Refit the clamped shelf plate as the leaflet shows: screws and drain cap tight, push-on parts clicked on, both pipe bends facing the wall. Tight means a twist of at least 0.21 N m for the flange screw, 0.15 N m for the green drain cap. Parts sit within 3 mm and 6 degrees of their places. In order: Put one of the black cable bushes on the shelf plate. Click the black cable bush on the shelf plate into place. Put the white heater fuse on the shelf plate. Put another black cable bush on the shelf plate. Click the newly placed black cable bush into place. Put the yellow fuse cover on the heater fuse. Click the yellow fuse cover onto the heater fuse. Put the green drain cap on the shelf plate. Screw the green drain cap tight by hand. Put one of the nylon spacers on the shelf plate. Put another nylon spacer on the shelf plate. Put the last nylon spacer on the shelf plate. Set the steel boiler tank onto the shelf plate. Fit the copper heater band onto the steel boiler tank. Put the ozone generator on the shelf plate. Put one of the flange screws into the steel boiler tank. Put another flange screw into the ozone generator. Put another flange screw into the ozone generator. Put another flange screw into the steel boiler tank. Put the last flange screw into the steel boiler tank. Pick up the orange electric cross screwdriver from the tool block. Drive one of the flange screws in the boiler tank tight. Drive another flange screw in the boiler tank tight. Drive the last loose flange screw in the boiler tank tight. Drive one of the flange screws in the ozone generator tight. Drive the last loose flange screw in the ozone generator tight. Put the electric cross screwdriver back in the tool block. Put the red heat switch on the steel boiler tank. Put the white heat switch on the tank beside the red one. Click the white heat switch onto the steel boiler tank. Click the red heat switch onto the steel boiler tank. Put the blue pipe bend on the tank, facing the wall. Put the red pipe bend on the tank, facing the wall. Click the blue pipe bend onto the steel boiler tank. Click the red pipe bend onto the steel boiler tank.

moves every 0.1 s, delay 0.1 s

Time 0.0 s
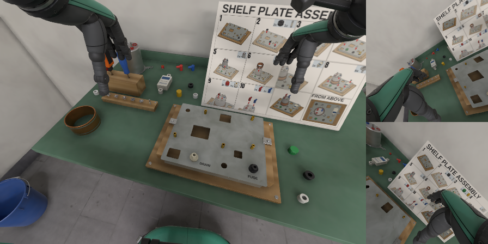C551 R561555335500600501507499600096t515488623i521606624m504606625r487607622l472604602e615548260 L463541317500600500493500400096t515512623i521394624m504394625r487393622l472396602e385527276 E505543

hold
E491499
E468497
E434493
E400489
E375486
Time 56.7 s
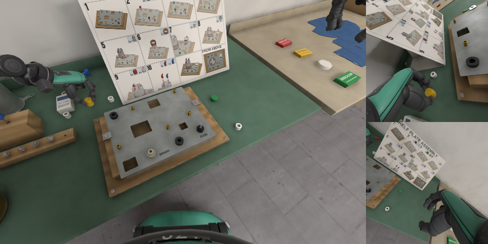C555 R575533328504600499461502592036t515521625i524572625m507572625r490540566l479539559e624531251 L410602348500600500446500416016t514471624i524440626m507439625r490459557l478459552e375540249 E498547

L542468487t503487497m499505498
L545471486t503486496i498510497r500498499
L547476486t502485496
L549482485e505495514
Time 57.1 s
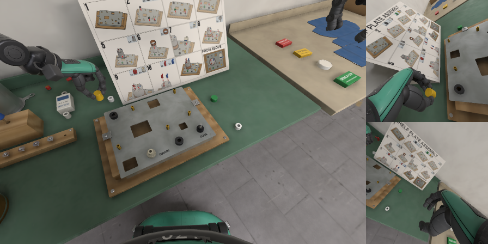C555 R575533328504600499461502592036t515521625i524572625m507572625r490540566l479539559e624531251 L427589343500600500446500416016t515471625i524440626m506440625r490458556l478458551e374538250 E498547

L550488484e506498516
L552494484i498511496e509502520
L553498484
L552499484
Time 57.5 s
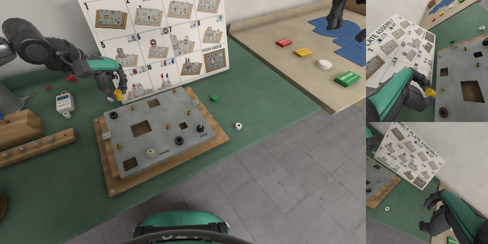C555 R575532328504600499461502592036t515521625i524572625m507572625r490540566l479539559e624531251 L449583337499600500446500416016t515471624i524440626m506440625r490457556l478458551e377537256 E498547

L552500484
L552500484
L552500484
L553501483e528505532
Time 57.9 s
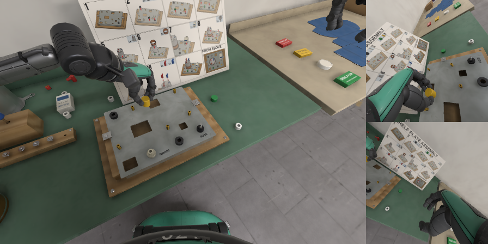C555 R575533328504600499461502592036t515521625i524572625m507572625r490540566l479539559e624531251 L471583330499600500446500416016t514471624i524440626m506440625r490457556l478458551e384540268 E498547

L553502483e532505532
L552503484e537505531
L551504484e540507529
L547504485e538507524
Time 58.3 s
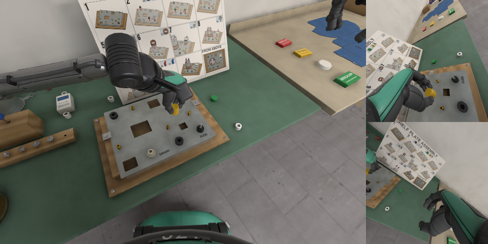C555 R575533328504600499461502592036t515521625i524572625m507572625r490540566l479539559e624531251 L493585324499600500446499416016t514471624i524440626m506440625r490457556l478458551e398543282 E498547

L540505487e534506519
L525508492
L511511496
L503507499
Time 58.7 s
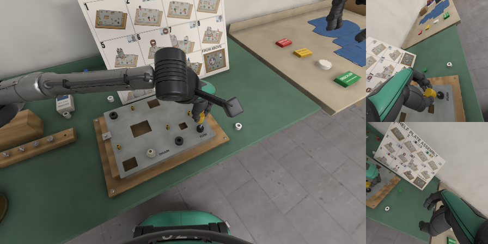C555 R575533328504600499461502592036t515521625i524572625m507572625r490540566l479539559e624531251 L510587319499600500446499416016t514471624i524440626m506440625r490457556l478458551e412545291 E498547

hold
L500500500
hold
hold
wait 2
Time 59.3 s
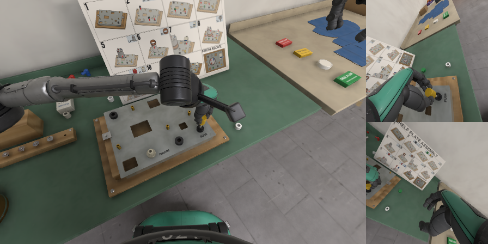C555 R575533328504600499461502592036t515521625i524572625m507572625r490540566l479539559e624531251 L511589319499600500446499416016t514471624i524440626m506440625r490457556l478458551e413546291 E498547

L500502499502500502500
L501504498503500503500
L503505497503500504500t503486496i498511496m500503499
L502505498503500504500
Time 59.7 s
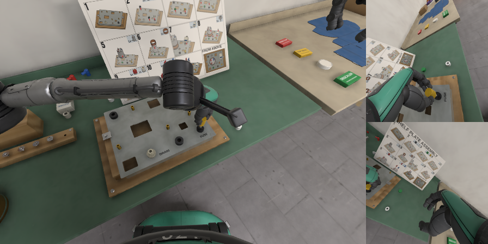C555 R575533328504600499461502592036t515521625i524572625m507572625r490540566l479539559e624531251 L511590319496600502446500416016t514471624i524441626m506440625r490457556l478458551e414546291 E498547

L502505498504500505500
L503505498505500506500
L504505497506500509500
L503504497505500508500
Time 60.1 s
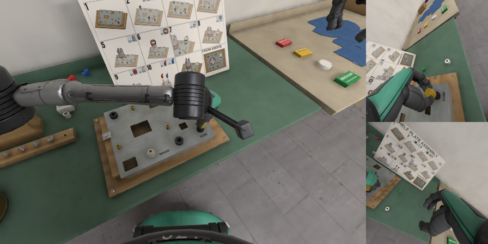C555 R575533328504600499461502592036t515521625i524572625m507572625r490540566l479539559e624531251 L512593318488599508446501416016t514471624i524441626m506440625r490457556l478458551e418546293 E498547

L502504499
L500503500
L498502501500500501500
L497501501
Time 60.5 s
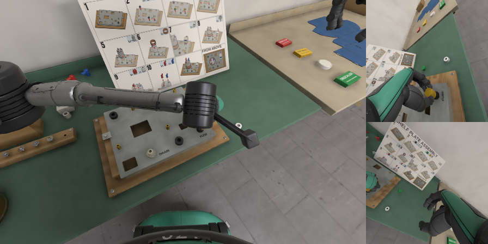C555 R575533328504600499461502592036t515521625i524572625m507572625r490540566l479539559e624531251 L512594318482598512446500416016t514471624i524441626m506440625r490457556l478458551e422546294 E498547

L498500501500500500500
L498500501
L498500501499500498500
L497500502497500496500
